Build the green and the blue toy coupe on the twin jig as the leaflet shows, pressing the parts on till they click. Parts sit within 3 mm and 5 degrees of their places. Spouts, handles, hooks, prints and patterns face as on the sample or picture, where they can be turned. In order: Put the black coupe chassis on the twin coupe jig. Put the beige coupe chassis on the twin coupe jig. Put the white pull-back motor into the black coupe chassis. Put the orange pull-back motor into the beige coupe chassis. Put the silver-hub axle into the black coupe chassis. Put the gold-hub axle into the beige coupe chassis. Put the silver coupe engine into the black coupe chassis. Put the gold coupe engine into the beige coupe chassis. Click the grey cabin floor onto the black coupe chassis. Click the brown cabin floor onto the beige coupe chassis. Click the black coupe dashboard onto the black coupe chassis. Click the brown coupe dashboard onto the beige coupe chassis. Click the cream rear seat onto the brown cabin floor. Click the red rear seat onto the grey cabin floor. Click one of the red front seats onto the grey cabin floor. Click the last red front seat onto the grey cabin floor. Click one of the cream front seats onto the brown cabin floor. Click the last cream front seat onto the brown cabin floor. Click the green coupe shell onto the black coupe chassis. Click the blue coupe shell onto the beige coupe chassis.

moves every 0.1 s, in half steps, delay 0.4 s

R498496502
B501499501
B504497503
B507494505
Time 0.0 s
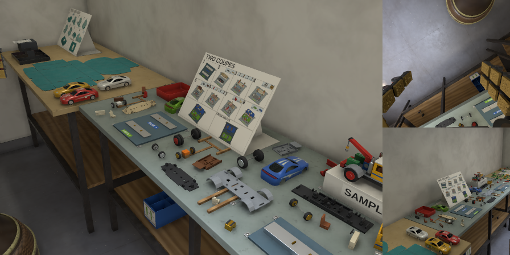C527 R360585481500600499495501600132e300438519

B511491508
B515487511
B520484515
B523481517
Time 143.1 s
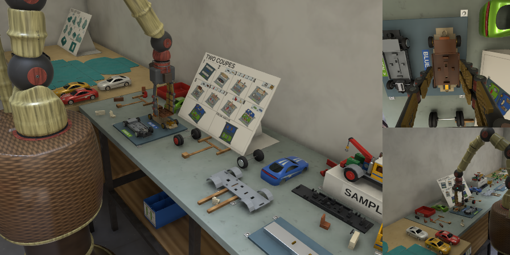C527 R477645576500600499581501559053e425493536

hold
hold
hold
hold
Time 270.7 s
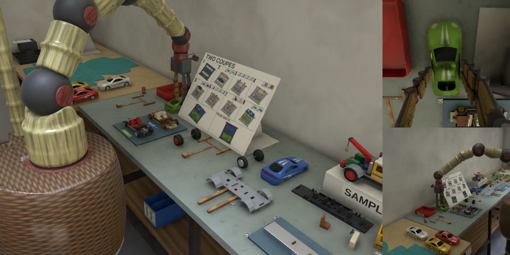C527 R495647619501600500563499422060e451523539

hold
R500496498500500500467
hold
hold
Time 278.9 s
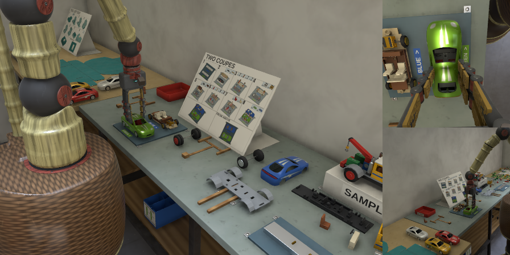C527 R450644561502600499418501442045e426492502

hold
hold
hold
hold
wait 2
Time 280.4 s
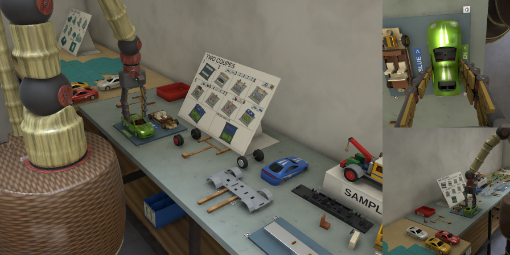C527 R450643561502600499418501442059e425491500

R599498441500526500500
R612498432500532500500
R615496431500538500500
R617496431500542498500
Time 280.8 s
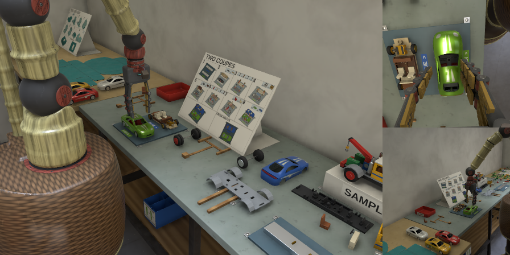C527 R457637557501600499416501446059e427488495

R619496431498546498500
R619498431498548498500
R619498431498548498500
R619498429498548498500
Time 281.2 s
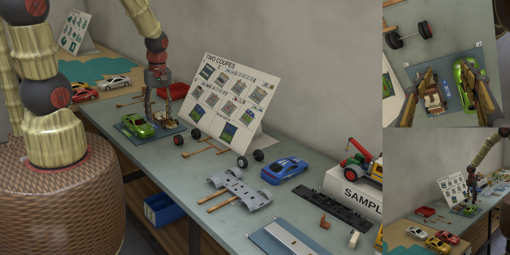C527 R478637545500600500407500464059e435489491

R619496429498548498500
R619498429498548498500
R621496431498548498500
R619498431498548498500
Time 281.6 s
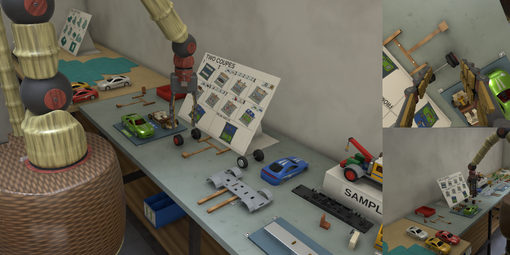C527 R502637531499600500400499496059e446490488

R619498431498548498500
R619498431498546496500
R621496431500546496500
R619496431500544498500
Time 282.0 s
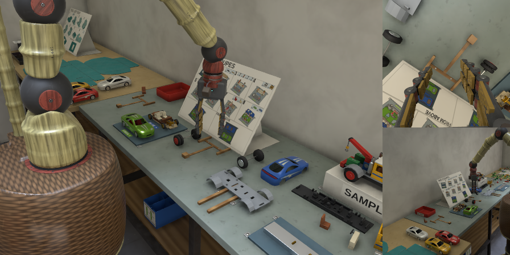C527 R525637517499600500404499528059e458494484

R619496431498540498500
R614498435498534498500
R606498440498528498500
R586504452500522498500
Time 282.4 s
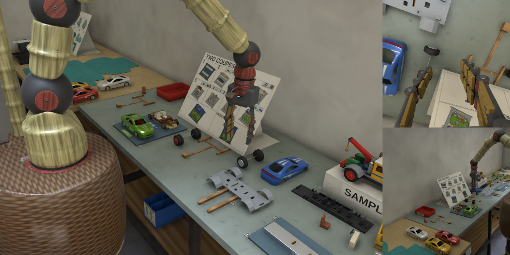C527 R549637504499600500418499557059e472500479

R565512463498514496500
R537516478498508496500
R517514490
R504506498
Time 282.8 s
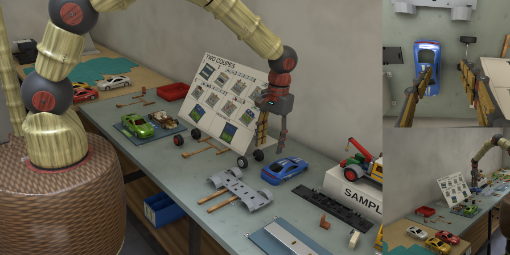C527 R572637490499600500435499576059e486509474

Re506524505
R498496502500500500500
hold
hold
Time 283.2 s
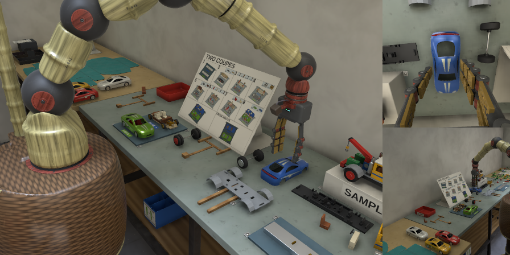C527 R582640484500600500440500580059e492515472

R498500502
R496504502
R494510501500500498500
R494512501
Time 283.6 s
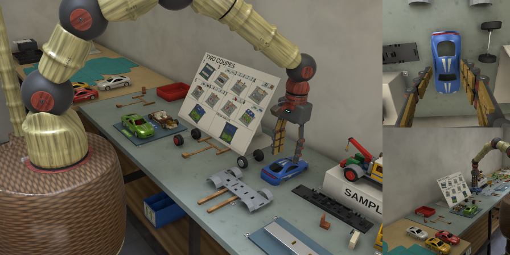C527 R582641485500600500440500580059e492517472

R496514502
R498514502
R498516500
R498516500
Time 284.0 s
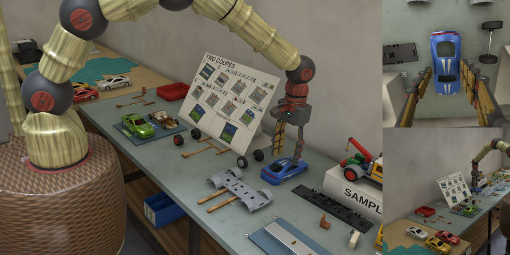C527 R582643485500600500440500580059e493517472

R498512500
R496506500
R496500500
hold
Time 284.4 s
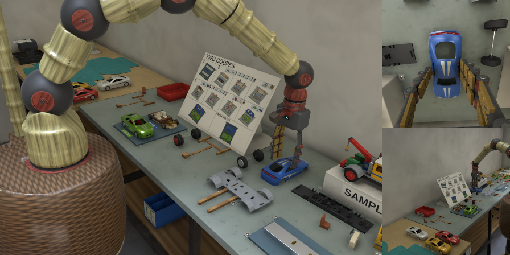C527 R582646485500600500440500580059e494519472

hold
hold
hold
R498496502
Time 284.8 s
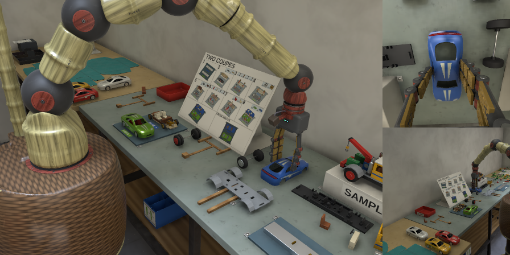C527 R582648485501600500440500580059e494520472

R496496504
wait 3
R498496502498500500468
hold
hold
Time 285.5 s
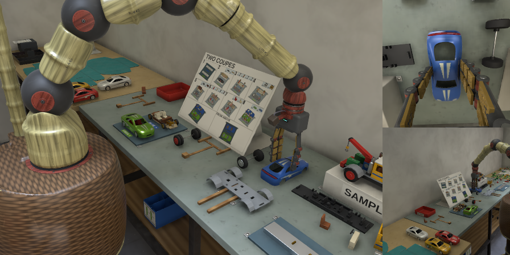C527 R581648485501600500440500580059e494520472

R496496500
hold
hold
hold
hold
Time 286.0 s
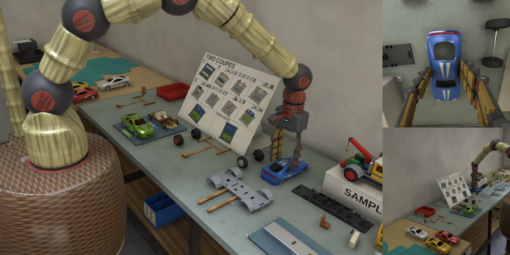C527 R581648485500600499440501580059e494520473

hold
hold
hold
hold
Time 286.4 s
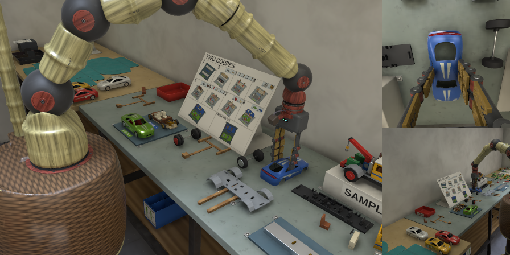C527 R581648485501600499440501580046e494520473

R498490500
R498480500
R498454500
R494430499500502500500
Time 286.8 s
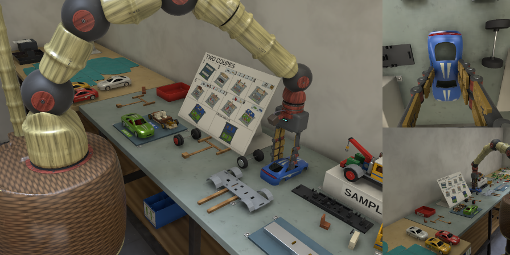C527 R581648485501600499440501580045e494520473

R482414498500508500500
R466418496500516500500
R442438499500530500500
R419462507500542502500
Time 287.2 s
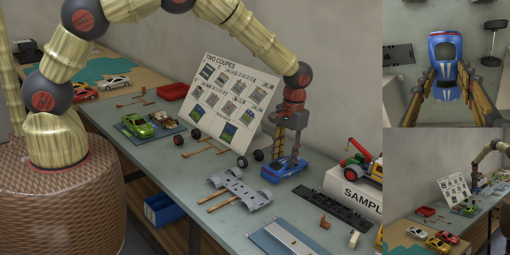C527 R581645485500600499440501580045e493518472

R397482524500556502500
R388490544500564502500
R386494561500568502500
R391496574500568502500
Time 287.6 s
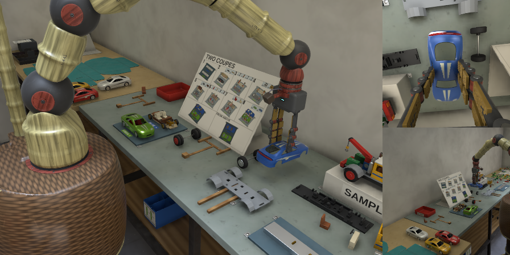C527 R576630485501600499450501586045e484508471

R398496583500568502500
R401498589500570502500
R407496594500570502500
R408496596502570502500
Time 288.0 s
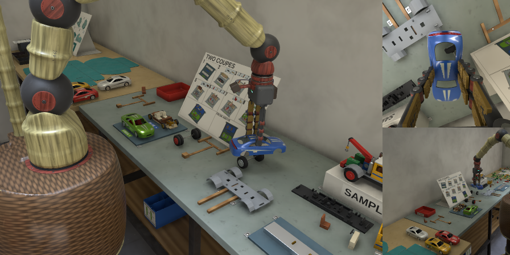C527 R555629492501600499490501599045e470498474

R412496597502566502500
R412496599502562502500
R414496599502552502500
R416496601502540502500
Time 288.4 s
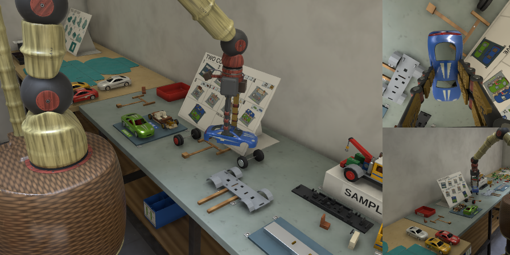C527 R535629510500600498537501593045e459493480

R418496601502526502500
R418496601502514502500
R416496599
R416496599
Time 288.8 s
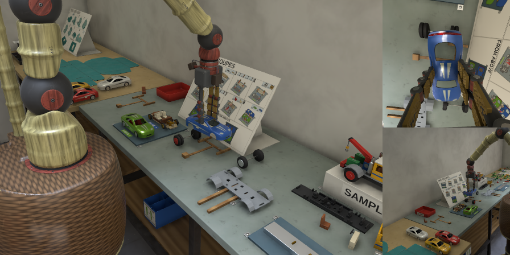C527 R520629527499600499570501572045e451491486

R414496599
R414496597
R419502587
R427512576
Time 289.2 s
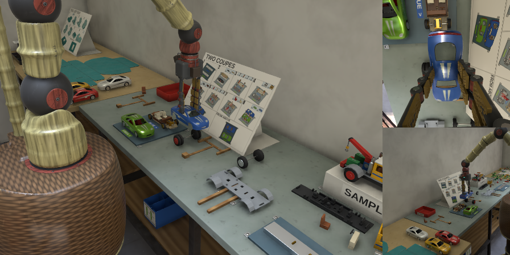C527 R501629550499600499581501559045e445491494

R443526558
R457538539
R476534519500500500500
R491520509
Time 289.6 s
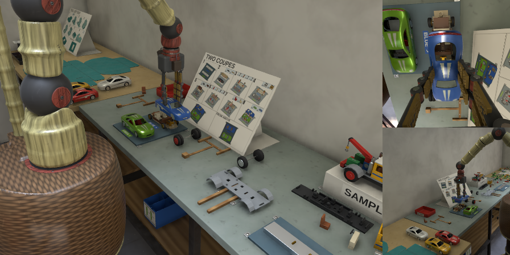C527 R484629570499600499581501559045e439492503

R500506502
R500500498
hold
hold
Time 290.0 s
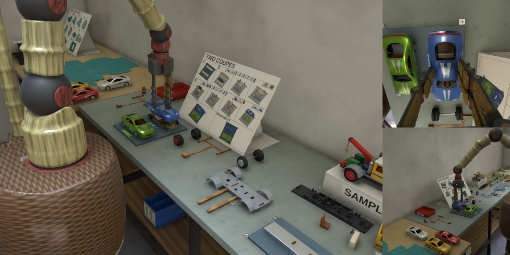C527 R475636579499600499581501559045e438496510

hold
hold
hold
hold
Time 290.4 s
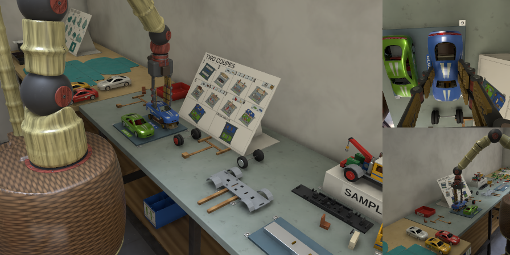C527 R475638579499600500581501559045e438497511

hold
R501494494
hold
hold
R500496498
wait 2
R500498496
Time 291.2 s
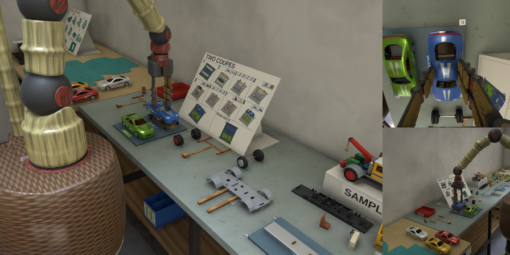C527 R475637579499600500581501559045e438497511

R500502496502498500500
R500508496
R500510496502498498500
R500510496
R498510496
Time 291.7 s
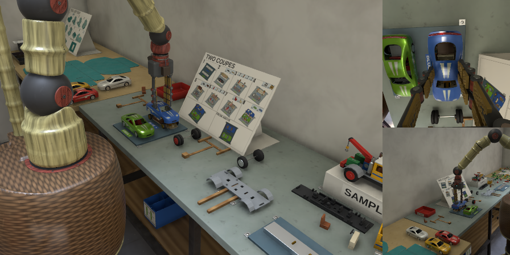C527 R475638579499600500581501559045e438497511

R500508498
R500508498
R500506498
R498506496
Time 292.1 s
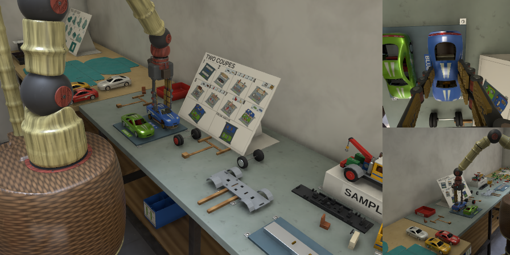C527 R475641579499600501580500560045e439498511

R498504496
R500500498
R500500498
hold
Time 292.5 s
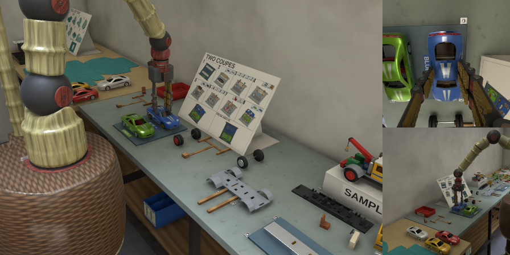C527 R475643579499600501580500560045e439499513

hold
R500504498
R498508498
R498516496
R498522496
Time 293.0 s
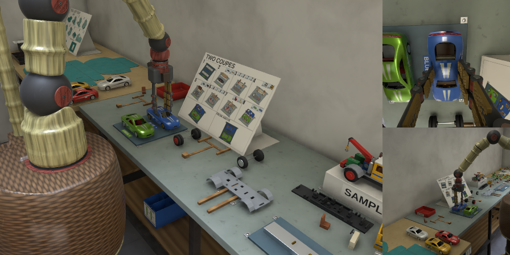C527 R475644579500600501580499560045e439500513

R498526496
R499528494
R499530494
hold
